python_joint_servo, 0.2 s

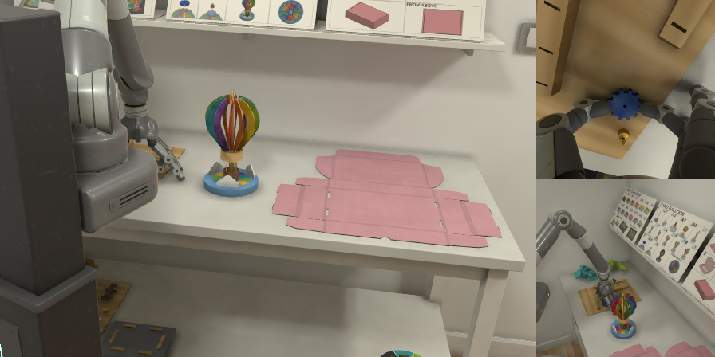R joints -44 42 -13 114 11 30 55, 474 260 14, 1 -1 -100, 70 -71 1, 45, tips 0 -36 158, 30 109 169, 0 32 159, -30 109 169. Torso joints 780. Base. Camera -609 -752 666, 80 45 -41, 51 -86 5
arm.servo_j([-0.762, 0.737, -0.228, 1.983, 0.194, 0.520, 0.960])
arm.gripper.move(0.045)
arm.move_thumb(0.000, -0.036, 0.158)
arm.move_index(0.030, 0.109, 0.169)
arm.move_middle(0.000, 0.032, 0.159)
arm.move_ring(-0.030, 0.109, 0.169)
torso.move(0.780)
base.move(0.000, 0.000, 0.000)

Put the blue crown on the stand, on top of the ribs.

arm.servo_j([-0.761, 0.735, -0.228, 1.983, 0.192, 0.525, 0.959])
arm.gripper.move(0.030)
arm.move_thumb(0.000, -0.034, 0.157)
arm.move_middle(0.000, 0.028, 0.159)
